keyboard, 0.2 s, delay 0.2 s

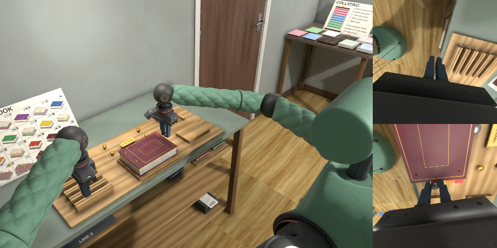R -99 818 1125, 0 100 0, -79 0 62, 20. L -328 729 683, 0 100 1, -70 -1 72, 6. Base. Camera 1733, 0 56 83, 100 1 0

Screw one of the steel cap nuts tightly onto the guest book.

R> a40 s23 q9 x20 L> z2
